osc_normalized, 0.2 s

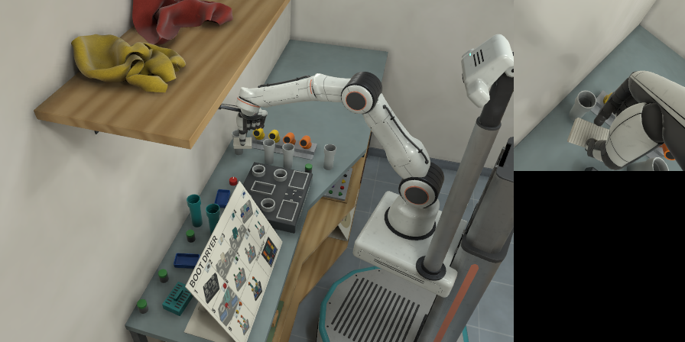R 776 -40 144, 8 11 -99, 42 -91 -7, 13, tips 21 42 176, 22 89 177, 9 64 89, -14 60 80, -31 59 72. Base. Camera -83 1137 1283, 42 -61 -67, -84 -55 -2

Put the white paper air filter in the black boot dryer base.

[-0.147, 0.226, -0.023, -0.005, -0.011, -0.131, 1.00, -0.006, -0.044, 0.008, -0.006, 0.037, 0.014, 0.000, 0.000, 0.000, -0.006, 0.010, -0.006, 0.000, 0.000, 0.000, 0.000, 0.000, 0.000]
